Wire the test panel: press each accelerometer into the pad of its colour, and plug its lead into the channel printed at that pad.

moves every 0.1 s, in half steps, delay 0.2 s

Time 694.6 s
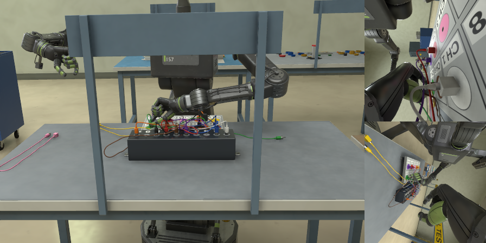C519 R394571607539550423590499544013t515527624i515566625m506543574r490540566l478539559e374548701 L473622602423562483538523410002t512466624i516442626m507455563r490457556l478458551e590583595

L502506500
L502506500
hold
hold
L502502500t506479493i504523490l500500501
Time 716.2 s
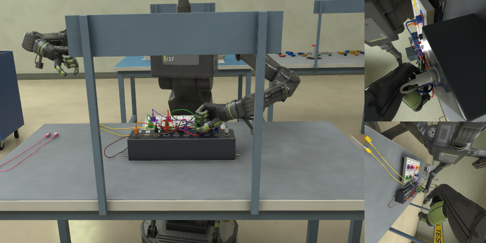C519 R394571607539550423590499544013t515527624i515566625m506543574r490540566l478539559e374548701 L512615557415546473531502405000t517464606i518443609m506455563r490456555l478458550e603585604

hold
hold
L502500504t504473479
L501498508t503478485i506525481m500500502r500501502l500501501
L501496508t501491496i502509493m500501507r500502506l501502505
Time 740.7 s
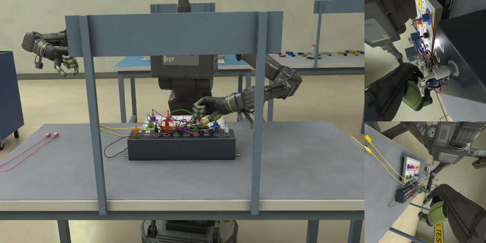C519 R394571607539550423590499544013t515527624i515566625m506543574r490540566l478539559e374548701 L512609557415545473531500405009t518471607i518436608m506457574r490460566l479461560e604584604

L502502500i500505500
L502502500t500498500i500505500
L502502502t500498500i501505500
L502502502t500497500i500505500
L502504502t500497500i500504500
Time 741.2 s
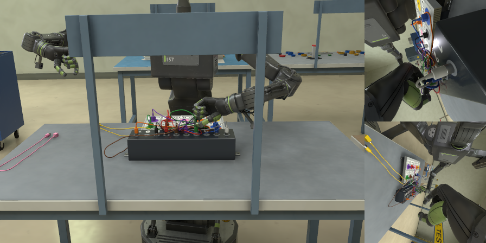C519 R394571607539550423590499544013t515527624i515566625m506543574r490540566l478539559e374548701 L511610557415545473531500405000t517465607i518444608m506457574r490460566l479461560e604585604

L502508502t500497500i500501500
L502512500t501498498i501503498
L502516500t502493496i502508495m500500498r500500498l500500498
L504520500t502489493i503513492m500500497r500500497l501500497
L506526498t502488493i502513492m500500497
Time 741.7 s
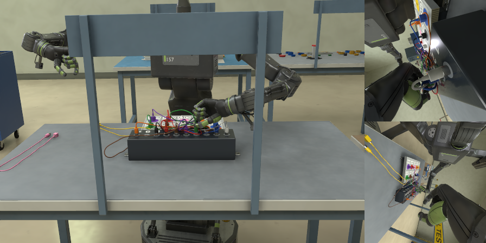C519 R394571607539550423590499544013t515527624i515566625m506543574r490540566l478539559e374548701 L512611557415545472531500405000t517463607i519447609m506457574r490460566l479461560e603585604

L506528498m500500497r500500497l501499497
L506528498m500500497r500500497
Lm500500497l500500498
Lm500500497r500500497l500500498
hold
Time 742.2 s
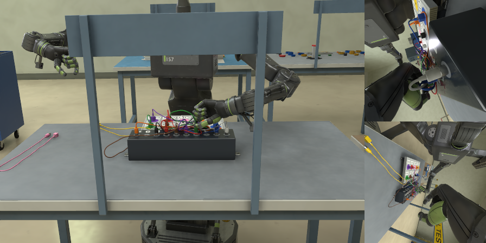C519 R394571607539550423590500544013t515527624i515566625m506543574r490540566l478539559e374548701 L511612557414543472531500405000t517462606i519448607m506457570r490460562l479460556e602586604

L506526498t502489494m500500498l500500498
L506514498t502494496i502506496m500500501r500500501l501500500e504496500
L506502498t501503500i499495499m500499503r500500502l501501502e506490498
L506500498t500509502i498487500m500500506r499499505l500501506
L508500501t500511503i497486500m500500506
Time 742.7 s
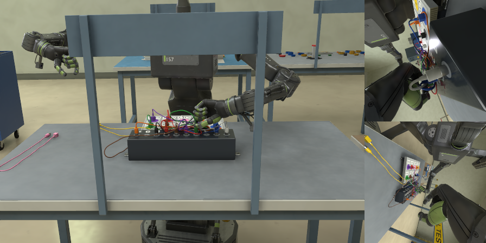C519 R394571607539550423590500544013t515527624i515566625m506543574r490540566l478539559e374548701 L511612557415544472531500405000t517462606i520448607m506457567r491460559l479460553e603585604

L519484509i497487501m500500502r500500504l500500503
L535464517t500503499i499495500m500500502r500500502l500500501
L551446520i500500501r500500502
L561428521500496500500i500502500
L557414520500492498500r500500501
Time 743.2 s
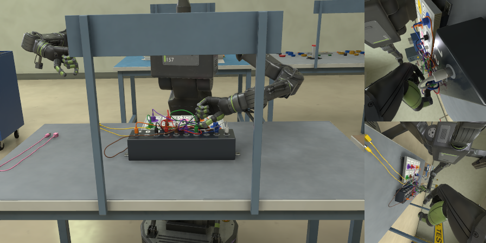C519 R394571606539550423590499544013t515527624i515566625m506543574r490540566l478539559e374548701 L515608558415545472531500405014t518473608i517431607m506456573r490460565l479461559e607583606

L553404518502488498500e552444530
L561414513502484498500
L579430510502482498500
L594450509502484498500
L604462506500486498500
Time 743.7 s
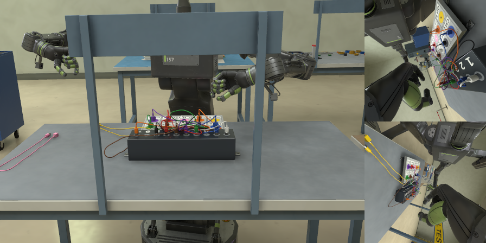C519 R394571607539550423590499544013t515527624i515566625m506543574r490540566l478539559e374548701 L531587562419547465540500408013t518473606i517433608m506457574r490460566l478461559e621570614

L606470504500486498500
L606470504502486498500
L596472505502486498500
L586474504500488498500
L566480503500490498500
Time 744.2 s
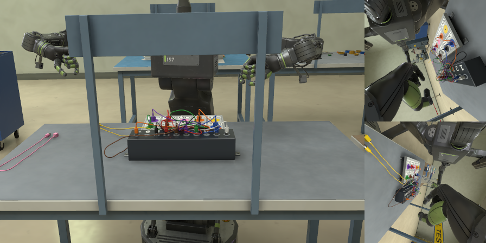C519 R394571607539550423590499544013t515527624i515566625m506543574r490540566l478539559e374548701 L558576563426549454553500415013t518473606i517433608m506457574r490460566l478461559e633554631

L542488503
L520494502500498500500
L506498500500498500500
hold
hold
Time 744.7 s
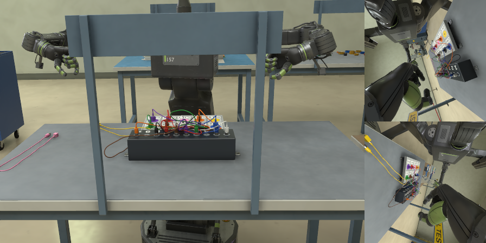C519 R394571607539550423590500544013t515527624i515566625m506543574r490540566l478539559e374548701 L574572563430550449559500419013t518473606i517433608m506457574r490460566l478461559e635544638

hold
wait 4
B500497504
L500498502 B500488514
B500475528
L490494503 B501463542
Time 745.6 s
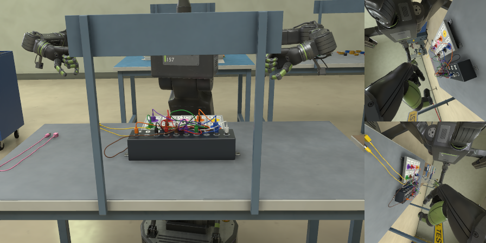C519 R394571606539550423589500545013t515527624i515566625m506543574r490540566l478539559e374548700 L574572564430550448560500420013t518473606i517433608m506457574r490460566l478461559e635544639

B502453554
B503447562
B503443566
B503444566
B503446563
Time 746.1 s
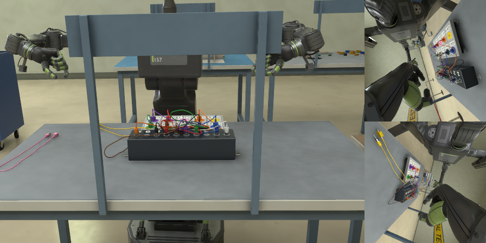C519 R387571592551550430581500559013t515527624i515566625m506543574r490540566l478539559e352548681 L572571580440550437572500431013t518473606i517433608m506457574r490460566l478461559e620544664

B503453555
B502462545
B501473533
B500485517
hold
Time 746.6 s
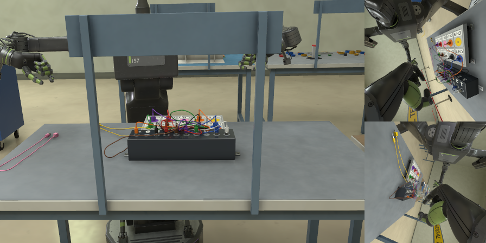C519 R383571573565550442567499574013t515527624i515566625m506543574r490540566l478539559e329548651 L565571598454550426585500447013t518473606i517433608m506457574r490460566l478461559e594544693

hold
hold
hold
hold
hold
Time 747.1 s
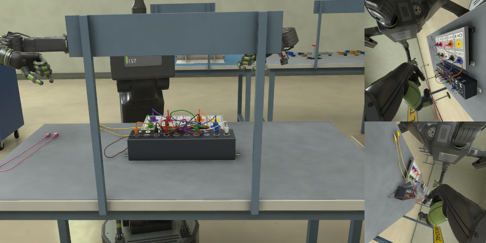C519 R384571569567550445564500577013t515527624i515566625m506543574r490540566l478539559e326548646 L565572602457550425587500451013t518473606i517433608m506457574r490460566l478461559e590544696

hold
hold
hold
R499508508510504505500
R495518516521510508500t500506499i500495499m500500499r500500499
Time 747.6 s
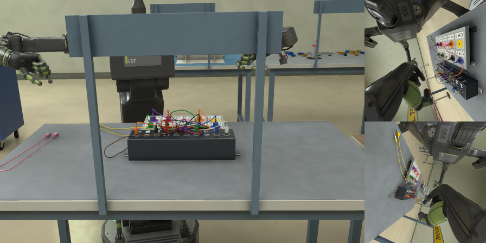C519 R383571569567550445564499577013t515527624i515566625m506543574r490540566l478539559e326548646 L564572602457550425587500451013t518473606i517433608m506457574r490460566l478461559e590544696

R492530523531514512500t500501500i500501500m499500500
R490538529541518515500t501509498i501493498m500500499r500500498l501500499
R490542531547520518500t500498501i500501501m500500501r499500500l501500500
R490546531547522520500r500500501
R490546531547522520500t499495501l500500501
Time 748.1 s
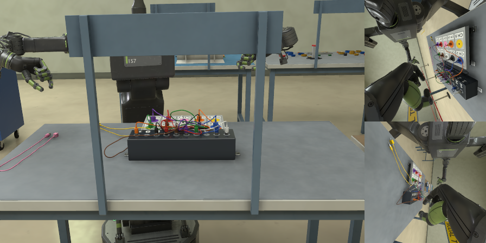C519 R382577572559564450570491571009t515530624i515565625m506543574r490540566l478539559e326548649 L565572602457550425587500451013t518473606i517433608m506457574r490460566l478461559e590544696

R490546531549522518500
R488546529549520518500
R488548529549520520500
R488548529547522520500
R490550529547522520500
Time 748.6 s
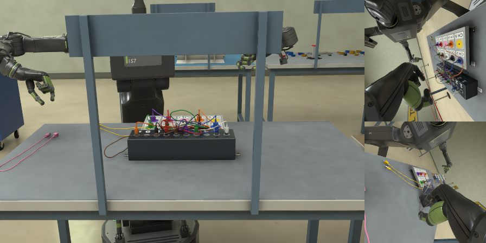C519 R378592582536591479586476545011t515528625i515565626m506543575r490540566l479539560e326548649 L565572602457550425587500451013t518473606i517433608m506457574r490460566l478461559e590544696

R490550527549522518500
R488550527549522518500
R488550529547520518500
R488550529547520520500
R488552529547522520500
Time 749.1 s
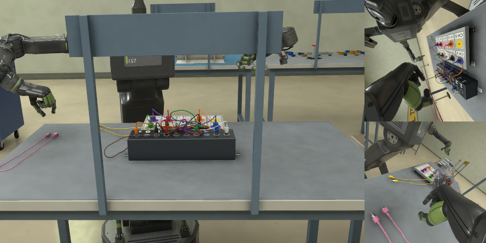C519 R374607591519597517596478514011t515528624i515565626m506543575r490540566l479539560e326549646 L565572602457550425587500451013t518473606i517433608m506457574r490460566l478461559e590544696

R488552531547522518500
R486548529543520517500
R488544523537516515500
R493538516523510510500
R497532510512504505500
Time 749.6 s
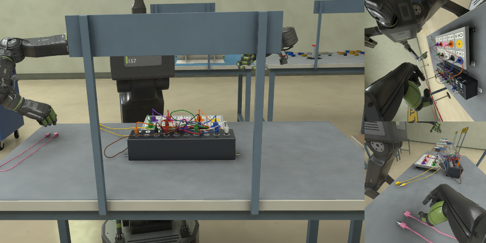C519 R370620601511583555599494488011t515528624i515565626m506543575r490540566l479539560e328553640 L565572602457550425587500451013t518473606i517433608m506457574r490460566l478461559e590544696

R500518504
R500506502
hold
hold
R500508520498506500500
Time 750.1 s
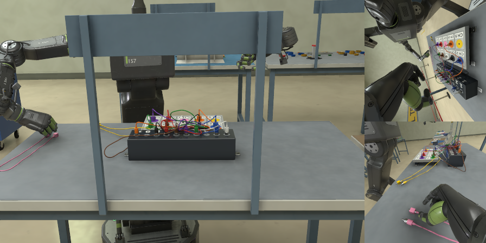C519 R369627603510576564599500483011t515528624i515565626m506543575r490540566l479539560e329555636 L565572602457550425587500451013t518473606i517433608m506457574r490460566l478461559e590544696

R503520538500510500500
R503530546500512500500
R503534540500510500500
R502530524
R501522508
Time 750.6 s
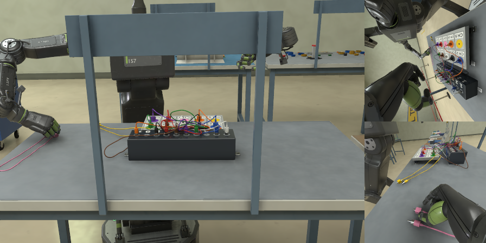C519 R370632611515577563597500477011t515528624i515565626m506543575r490540566l479539560e328554641 L565572602457550425587500451013t518473606i517433608m506457574r490460566l478461559e590544696

R500512502
R500504502
Rt499501500
hold
Rt499506500i500495500
R500500502
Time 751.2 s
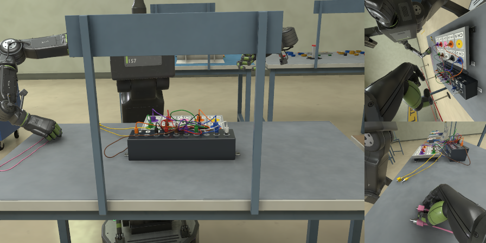C519 R370636612515576563597500476012t516528625i516565626m506543575r490540566l479539560e328554641 L565572602457550425587500451013t518473606i517433608m506457574r490460566l478461559e590544696

R500498504i500494500
Rt499506499i500493499
Rt499506500i500494500
Rt500506498i501494498m500500499r500500499
Rt501515495i503486495m500500497r500500497l500500498
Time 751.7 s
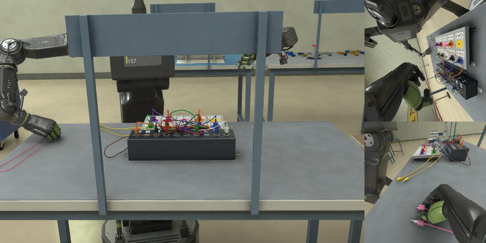C519 R370636613515576563597500476004t516532625i516559626m506543575r490540566l479539560e328554641 L564572602457550425587500451013t518473606i517433608m506457574r490460566l478461559e590544696

Rt502523491i504478490
Rt501518493i503483493m500500497r500500497l501500497
R500498500t500510497i500490496m500500497r500500497l501501497
R500480500498500500500t501510497m500500497
R504456500496498498500i500489496m500500497r500500497l500500498
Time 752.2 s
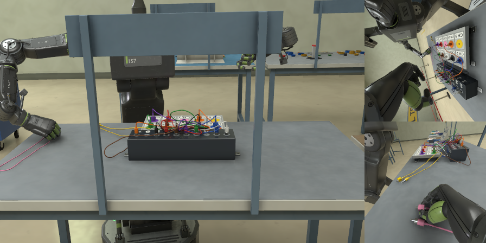C519 R370636613515576563597500476002t515534624i518558626m506544571r491540563l479539557e328554641 L565572602457550425587500451013t518473606i517433608m506457574r490460566l478461559e590544696

R518428503488492495500t502510497m500500497r500500497l500500498
R536408507479486490500
R547396510471482486500t502511497m500500497r499501497l500501498e490478553
R555390510469478484500t502514496i502486495m500500497l500501498e492488550 Le502508500
R565394511467476483500t502516495i503484494m500500497 Le500498498
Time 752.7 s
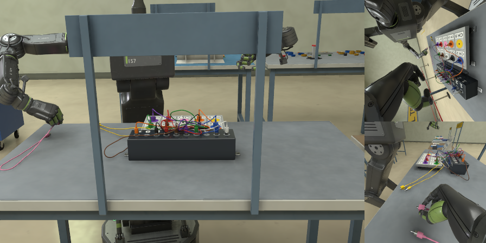C519 R376619613515583554598493483003t516533624i516559625m506544567r491540559l479540554e326549649 L564572602457550425587500451013t518473606i517433608m506457574r490460566l478461559e590544696

R577406512465476483500t502519493i503482492m500501498r500501499l500501498
R593428513463476481500t502521492i504479491m500501498r500502499
R605448514463474481500t502523491i504477490
R613468515465476483500
R619486515467478483500t503523491r500501499
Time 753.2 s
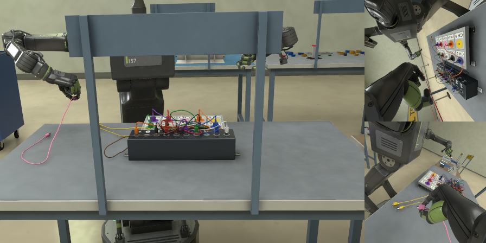C519 R397596615519594528597477511002t516534624i517558625m507545563r490542556l478542551e325546657 L565572602457550424587500451013t518473606i517433608m506457574r490460566l478461559e590544696

R621496513467478481500
R621500513467478481500
R621500513467478483500e538514393 Le498500500
R621500513467478483500t505523491e551510382
R619502513467478483500e569506377
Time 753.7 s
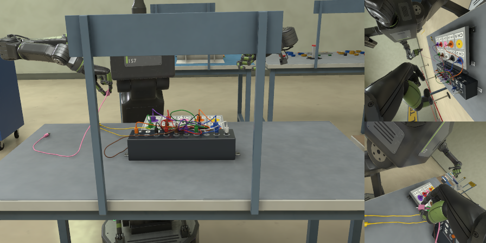C519 R430593618529596503587472540002t515535624i519558626m507545563r490543556l478542551e328550639 L565572602457550425587500451013t518473606i517433608m506457574r490460566l478461559e590544696

R619502513467478483500e583510378
R621500513467478483500e603504379
R621502513467478481500e619504391 Le500496500
R621502513467480481500t506523491e627510407
R621502513467480483500e632514420
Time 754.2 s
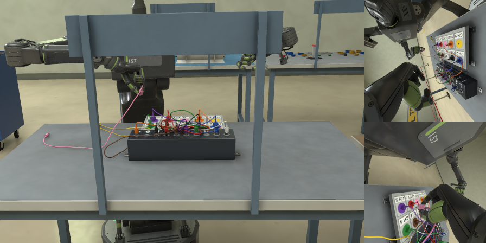C519 R460593620542589484574476563002t516535624i519558626m507545563r490543556l478542551e349552606 L565572602457550425587500451013t518473606i517433608m506457574r490460566l478461559e590545696

R619506513467478483500e635520438
R619508513465478483500e636528456
R597530511465478481500e602540476
R564566507469478484500e563560495
R530574502477486488500e534562507
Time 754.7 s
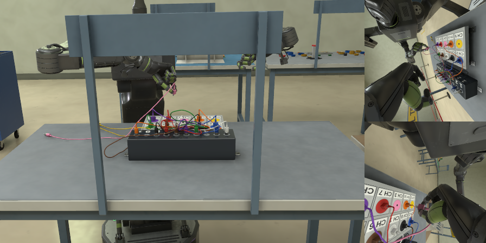C519 R493593623559575470556490582002t518534624i519558626m507545563r490543556l478542551e384556587 L565572602457550425587500451013t518473606i517433608m506457574r490460566l478461559e590544696

R510558501488494493500
R500534502496498498500t503522491
Rt502515495i499484494
Rt502510497i499489496
Ri499489496
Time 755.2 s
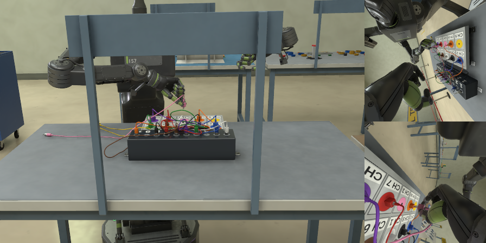C519 R503608624569564465545500589002t518534624i519558626m507545563r490543556l478542551e393568587 L565572602457550425587500451013t518473606i517433608m506457574r490460566l478461559e590544696

Rt500510497i502490497
Rt499510497
hold
R494498500
hold
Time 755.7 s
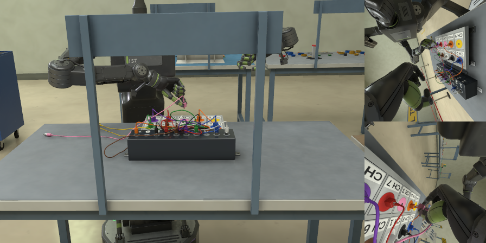C519 R503608624569564465545500589003t520534624i516559626m507545563r490543556l478542551e393568587 L565572602457550425587500451013t518473606i517433608m506457574r490460566l478461559e590544696

Rt498510497i501489496
hold
hold
R498510502496500502500
R498522500490500503500
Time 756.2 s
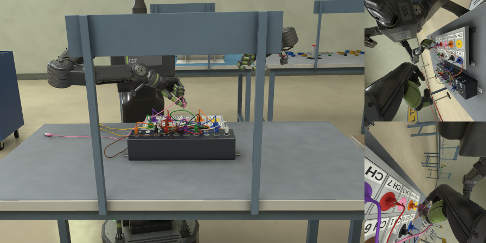C519 R502608624569564465545500589003t519534624i516559625m507545563r490543556l478542551e392568587 L565572602457550425587500451013t518473606i517433608m506457574r490460566l478461559e590544696

R498534498490500503500
R498538498492500503500e508520505
R496534500494500504500e506516504
R496524502t498510497i502489496e504514504
R498516502
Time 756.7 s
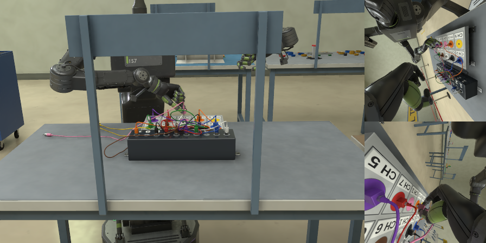C519 R502615623567563461545507589003t518534624i516559625m507545563r490543556l478542551e393572588 L565572602457550425587500451013t518473606i517433608m506457574r490460566l478461559e590544696

R498510502
R498508502
R498510500
hold
hold
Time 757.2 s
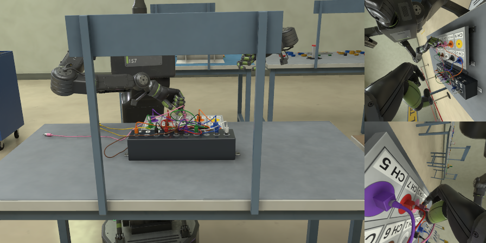C519 R502620623566563460545508589003t517534624i516559625m507545563r490543556l478542551e394575589 L565572602457550425587500451013t518473606i517433608m506457574r490460566l478461559e590544696

hold
R498500500
R498502500
R496506502
R496506500
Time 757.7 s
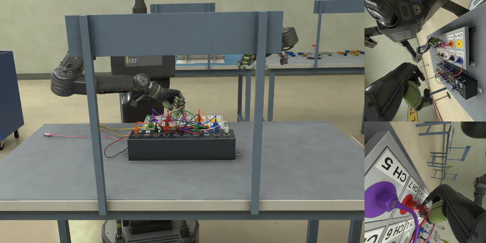C519 R502621623566563460545508589003t517534624i516559625m507545563r490543556l478542551e393576589 L565572602457550425587500451013t518473606i517433608m506457574r490460566l478461559e590544696

R498504500
Rt500512496i502487496
Rt500514495i503485495
Rt500517494i503483493
Rt500519493i503480492
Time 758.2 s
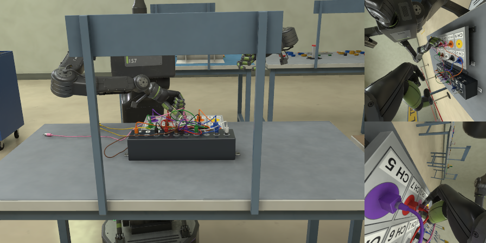C519 R502622623566563460545508589003t517534624i516559625m507545563r490543556l478542551e393577590 L565572602457550425587500451013t518473606i517433608m506457574r490460566l478461559e590544696

Rt500516494i502482493m500500501r500500501l500500501
R498498502t499507497i501492497m500501504r500499504
R498496502t499497500i500504500m500499508r500498508l501498505
R498494502t498493500i499507500m500499509r500498505l501498508
R498490502502500498500t498493501i499508500
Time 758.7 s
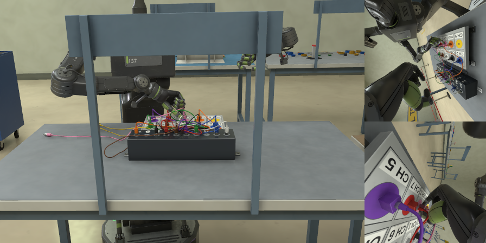C519 R502622623566563460545508589003t516534624i516559625m507545565r490542558l478542552e393577590 L565572602457550425587500451013t518473606i517433608m506457574r490460566l478461559e590544696

R496486500506500496500m500499504r500500502l500499504
R496482500508500495500t500498500i500502500m499500502r500500502
R498480500510500495500e494480494
R498484502508500497500i500499500r500500502e498482494
R498492502
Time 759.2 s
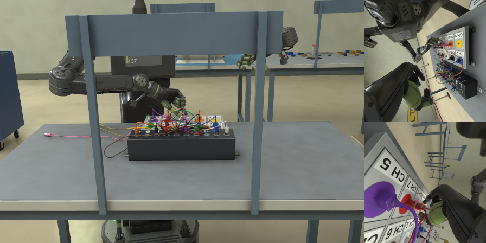C519 R502619623568564463546503589013t515527624i515567625m506543574r490541564l478539559e392575589 L565572602457550425587500451013t518473606i517433608m506457574r490460566l478461559e590544696

hold
Rr500500501
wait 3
R498500502
hold
hold
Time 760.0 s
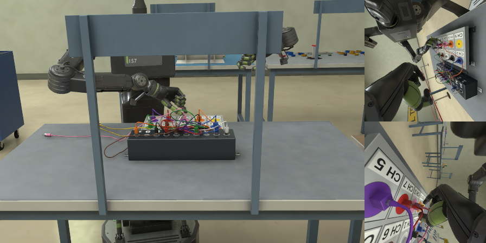C519 R502617623568564465546500589013t515527624i515567625m506544574r490541566l478539559e391573589 L565572602457550425587500451013t518473606i517433608m506457574r490460566l478461559e590544696

hold
R498500502t500504500i500496500
hold
R498500502t500504500i500495500
R498500502t500503500i500495500
R498502502t500503500i500495500
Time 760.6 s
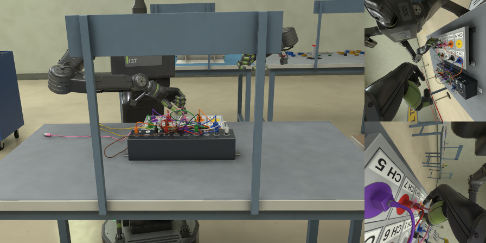C519 R502618623568564465546500589008t515530624i515563625m506544574r490541566l478539559e392574589 L565572602457550425587500451013t518473606i517433608m506457574r490460566l478461559e590544696

Rt500503500i501495500
R498502502t500503500i501495500
R498502502t500504500i501495500
R496506500i501495500
R496510500t500502500i501494499
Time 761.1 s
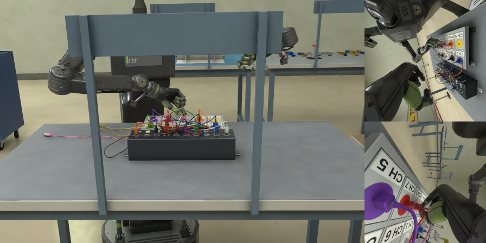C519 R502619623568564465546500589001t515534624i516556626m506544574r490541566l478539559e392574589 L565572602457550425587500451013t518473606i517433608m506457574r490460566l478461559e590544696

R496514498500500500500t501507498i501491497m500500499r500500499
R496518496t502515494i503483492m501500497r500500497l501500498
R494520496t503522491i504477489
R494522496i504478489m500500497r500500497l501501497
R494524496t503521492i504478490m500500497r500500497
